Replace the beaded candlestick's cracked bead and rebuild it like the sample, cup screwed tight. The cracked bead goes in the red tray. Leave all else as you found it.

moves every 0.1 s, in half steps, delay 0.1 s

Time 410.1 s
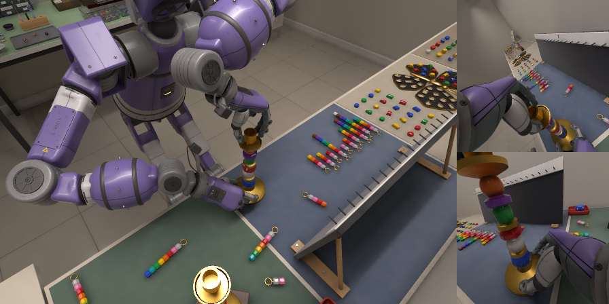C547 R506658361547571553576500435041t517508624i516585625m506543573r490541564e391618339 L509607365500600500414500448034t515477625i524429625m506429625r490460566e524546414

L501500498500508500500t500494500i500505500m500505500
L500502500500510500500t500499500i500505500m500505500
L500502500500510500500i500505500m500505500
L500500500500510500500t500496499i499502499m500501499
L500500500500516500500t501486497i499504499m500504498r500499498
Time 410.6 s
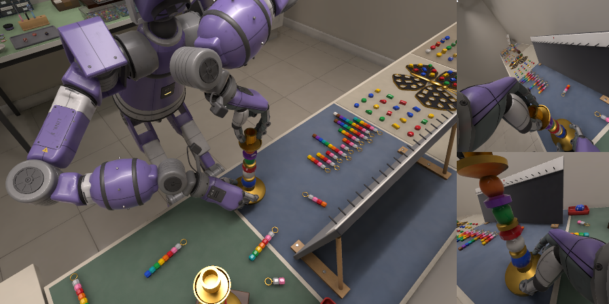C547 R506658361547571553576500435041t517508624i516585625m506543573r490541564e391618339 L510607365500600500411500455024t515474625i524436626m506435626r490460566e525545415

L500502500500532500500t501478493i498508497m500507496r500500497
L500500500500554500500t501477492i498510497m500509496
L501500498500576500500i498511496m500510496r500500497e536488539
L503500500500592500500r500500497
L500500500499598502500i499511497
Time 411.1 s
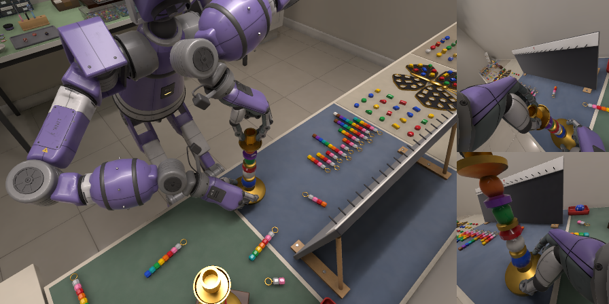C547 R506658361547571553576499435041t517508624i516585625m506543573r490541564e391618339 L509607365500600500400500502021t515471624i523436625m506435625r490460562e533544422

L500500500500590500500t502478493r500500497e568524550
L500498500500572500500
L501500498500556500500
L500500500500552500500r500499498e545538530
L500498500500552500500e546546529
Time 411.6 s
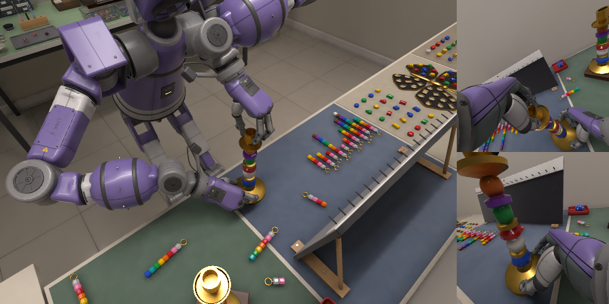C547 R506658361547571553576499435041t517508624i516585625m506543573r490541564e391618340 L509607365501600500424501565021t515471624i524436625m506435625r490460558e547551433

L501500498500552503500
L501500498500552503500r500499499
L500500500500552500500
L500500500500552500500
L500498500500552500500r499499499
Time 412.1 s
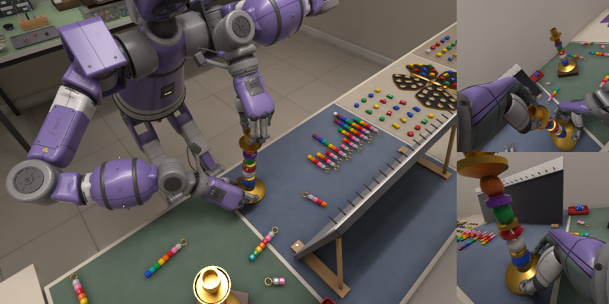C547 R506658361547571553576499434041t517508624i516585625m506543573r490541564e391618340 L509607365501600500463500593021t515471624i524436625m506435625r490458556e556560442

L501500498500552500500
L501500498500552500500e517522525
L500500500500552500500
L500500500500552500500
L500500500502546501500
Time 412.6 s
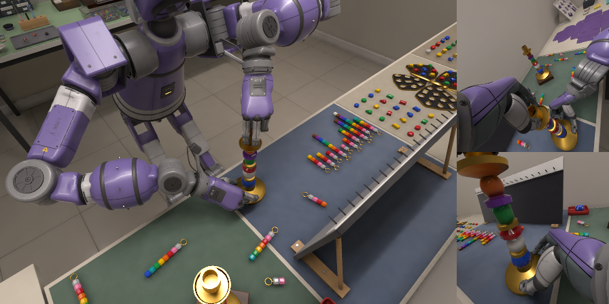C547 R506658361547571553575499434041t517508624i516585625m506543573r490541564e391617340 L510607365501600500505500600021t515471624i524436625m506435625r489457556e559565447

L500500500500534500500
L498498499500522500500
L498498499500518500500
L500500500500518500500
L500500500500518500500
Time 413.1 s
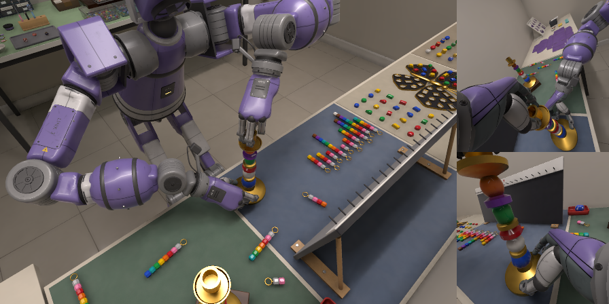C547 R506658361547571553575499434041t517508624i516585625m506543573r490541564e391617340 L510607365500600500534500594021t515471624i524436625m506435625r489457556e561570448

L498500499500524500500
L498500499500536500500e499508492
L500500500500540500500
L500498500500532500500
L500500500500522500500
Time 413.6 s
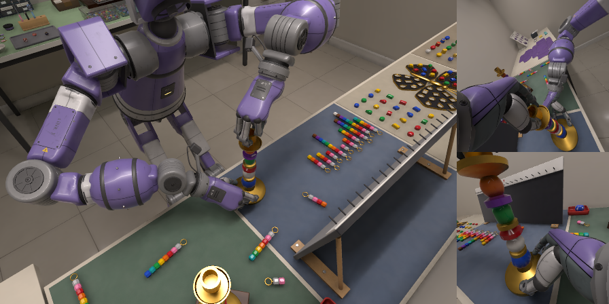C547 R506658361547571553575499434041t517508624i516585625m506543573r490541564e391618339 L510607365500600499560501580021t515471624i524436625m506435625r489457556e561573446

L498500499500518500500
L498500499502518501500
L500500500503518500500
L500500500501524498500
L498500499500536500500
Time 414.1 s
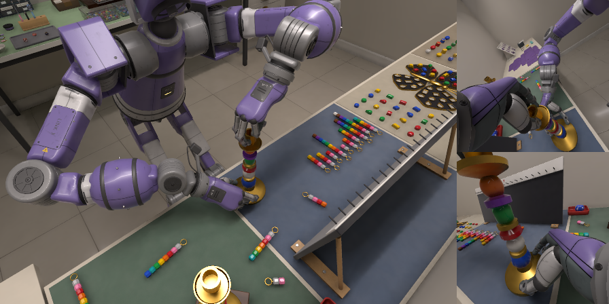C547 R506658361547571553575499434041t517508624i516585625m506543573r490541564e391618339 L510607365500600500573500568021t515471624i524436625m506435625r489457556e561576443

L500500500500548500500
L500500500500552500500
L498500499500552500500e484506464
L500500500500554500500
L500500500500544500500
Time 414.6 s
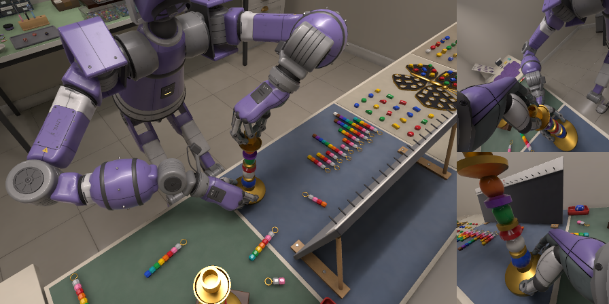C547 R506658361547571553575499434041t517508624i516585625m506543573r490541564e391618339 L510607365500600500595501530021t515471624i524436625m506435625r489457556e557579434

L498500499501522498500
hold
hold
L500500500500498500500t501482495i498509497m500507497
L500500500500496500500t500493498i499503499m500503499
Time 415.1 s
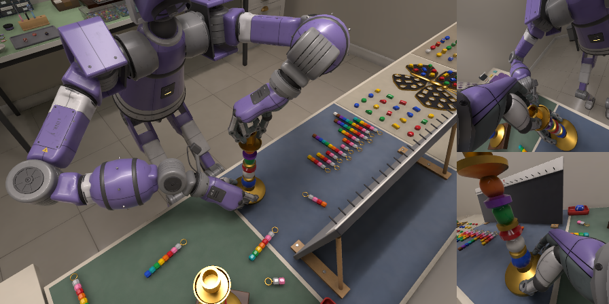C547 R506658361547571553575499434041t517508624i516585625m506543573r490541564e391618340 L510607365500600500599500516021t516472624i524436625m506436625r489457556e556580431

L500500500500494500500t500501500i500499500m500499500
L500500500500492500500t500501500
L500500500500492500500t500501500i500498500m500498500
L500500500500490500500t500501500i500497500m500498500
L500500500500474500500t500504500i500494500m500495500r500500501
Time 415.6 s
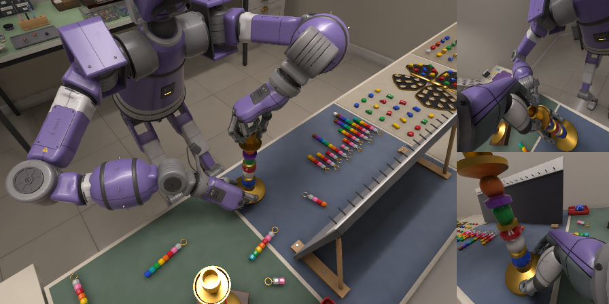C547 R506658361547571553576499434041t517508624i516585625m506543573r490541564e391618339 L509607365500600500598500522026t516474625i524434625m506434625r489457556e557580433

L500500500500452500500t500505500m500495500r500501505
L502500501500426500500e521476555
L503500500500406500500t500501500r501501505
L500498500500414500500r501501505
L498500499499438502500r501501505
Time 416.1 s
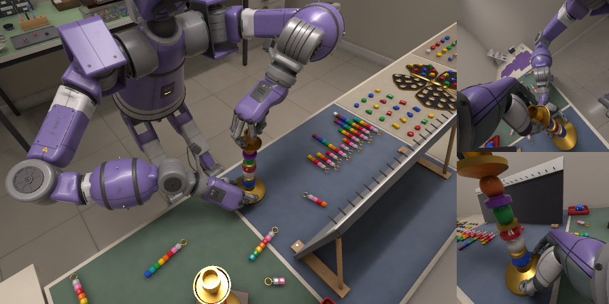C547 R506658361547571553576499435041t517508624i516585625m506543573r490541564e391617340 L510607365500600500568500573035t515479625i524428625m506428625r490458561e561574445

L500500497499466502500r500501504e499478514
hold
hold
hold
R498510499 L500500503t500497500i499503500m500502500
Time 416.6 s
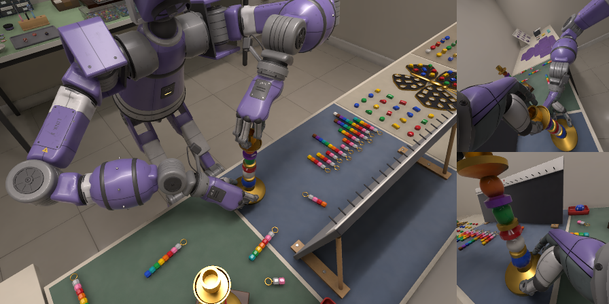C547 R506658361547571553576500435041t517508624i516585625m506543573r490541564e391618339 L509607364500600500551500586035t515478625i524428625m506428625r490460566e561571447

R498512499 L500500503500502500500t500494500i499506500m500505500
hold
R500512500 L500500500500504500500t499495500i500506500m500505500
Lt499495500i500506500m500505500
L501502498500502500500t499500500i500506500m501500500
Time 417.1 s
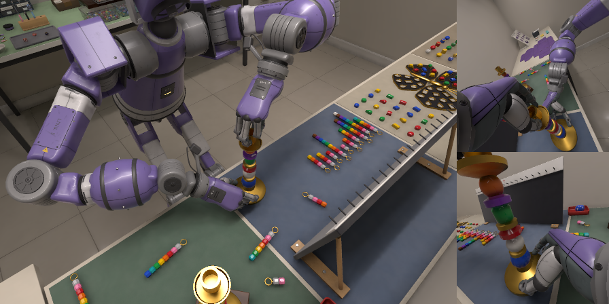C547 R506658361547570553576499435041t518508624i517585625m506543573r490541564e391618340 L509607365500600500553500585024t515473625i524435626m506434626r490460566e561571447

L501502498500504500500t501492498i500503499m500503499
L501502498500506500500t502478493i499509497m500509496r500500498
L501502498500514500500t504467487i498514494m499515494r500500497
L500500500500524500500m499514494
L500500500500530500500t504466486i497516494m499516493r500500497
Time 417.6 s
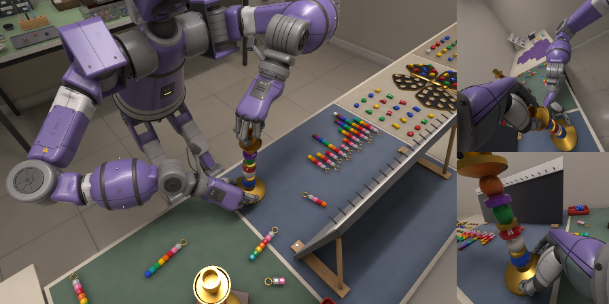C547 R506658361547570553576499435041t518508624i517584625m506543573r490541564e391618340 L509607365500600500562500579020t516471624i524437625m506435625r490460563e561573446

L501500498500532500500t503465485i497518494m500517493r500500497
L498500499500532500500t502465484i497518493
L498500499500532500500r500500497
L500500500502530501500t501464484
L498500499502530501500
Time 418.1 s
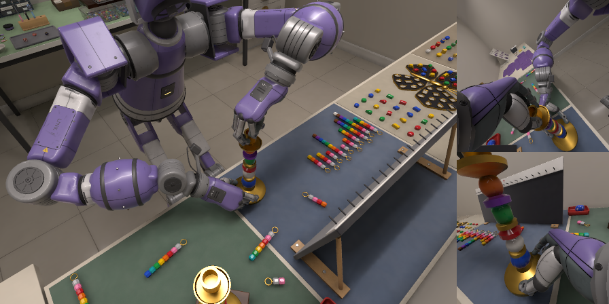C547 R506658361547570553576499435041t518507624i517584625m506543573r490541564e391618340 L510607365500600500581500558019t517471624i524437625m506436625r490459559e560577442

L498500499500532500500r500499498e493502480
L498500499500532500500
L498500499501530498500
L500500500500530500500r500499498
L500500500500530500500
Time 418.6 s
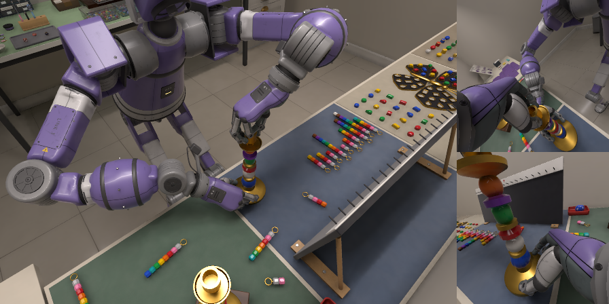C547 R506658361547570553576499435041t518507624i517584625m506543573r490541564e391618340 L510607365500600500594500533019t517471624i524438625m506436625r490458557e558579436

L498500499500528500500
L498500499501520498500
hold
hold
L498500499500498500500t500472489i497513495m500512495r500499500
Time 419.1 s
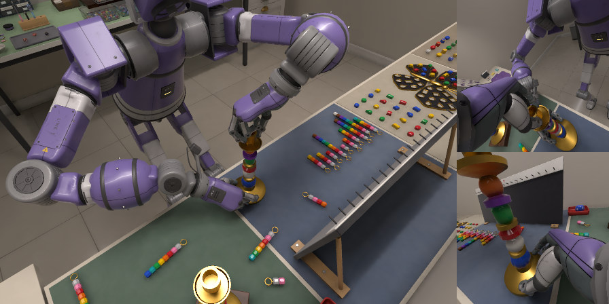C547 R506658361547570553576499435042t518507624i517584625m506543573r490541564e391618340 L510607365500600500598500519019t517471624i524438625m506436625r490458556e556579432

L498500499500496500500t500490498i499505499m500504499r500499500
L500500500500494500500t500501500i500499500m500499500r500501500
L500500500500492500500t500501500r500501500
L500502500500492500500t500501500i500498500m500498500
L500502500500490500500t500501500i500497500m500498500
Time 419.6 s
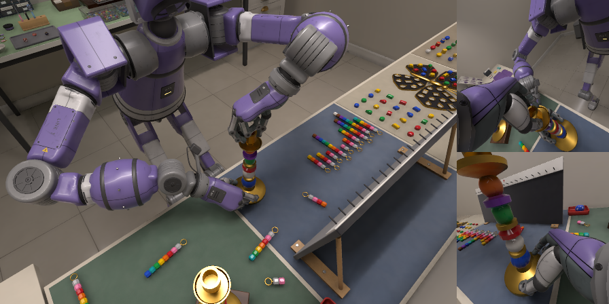C547 R506658361547570553576499435041t518507624i517584625m506543573r490541564e391618340 L509607365500600500597500524024t517475625i524436625m506434625r490458556e557579433

L501500498500474500500t500504499i500494500m500494500r500500502
L501500498500454500500t499506499i500493500m500493500r500501505e516484536
L503500500500428500500t499504499m500496500r500501505
L502500501500410500500t499501500r500501506
L500500500499420502500t499499500i499499500r500501505
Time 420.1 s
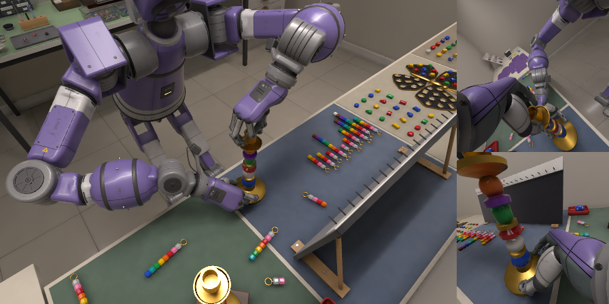C547 R506658361547570553576499435041t518507624i517584625m506543573r490541564e391618340 L509607365501600500573499568037t516480624i524428625m506428625r490459561e561575443

L500500500499440502500r500501505e503468530
L501500498500466503500
hold
hold
hold
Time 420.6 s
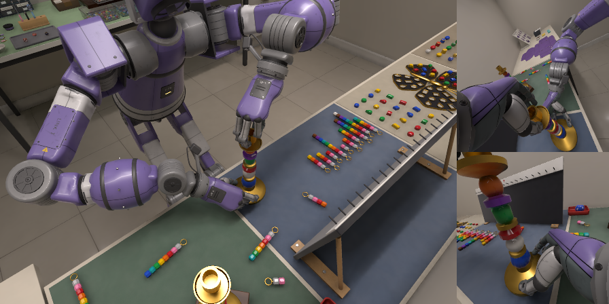C547 R506658361547570553576499435041t518508624i517584625m506543573r490541564e391618340 L509607365500600500551500586036t515479624i523428625m506428625r490460566e561571448

hold
L500502500500502500500t500498500i500503500m500503500
Lt500496500i500505500m500505500
L500500500500502500500t500496500i500505500
L501500498500502500500t500496500i500505500m500505500
L501500498500502500500t499497500i500505500m500505500
L501500498500504500500t499497500i500505500m500505500
